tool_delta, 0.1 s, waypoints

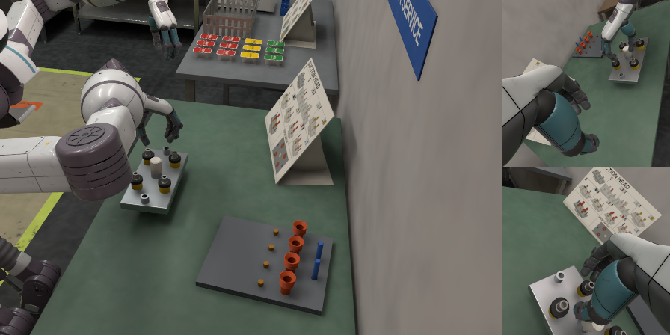R -234 814 1240, 1 100 -1, 89 -1 45, 49, tips 21 23 153, 34 93 154, 9 93 154. L -256 678 1570, 0 100 0, -62 0 78, 50, tips 21 -23 153, 30 -93 155, 6 -94 154. Base. Camera 981, 4 59 81, 100 -6 0

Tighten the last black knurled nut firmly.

R506490500500501472501t500499500i500501500m500501500 L500499499500500499499t500500500i500500500m500500500 B500500500
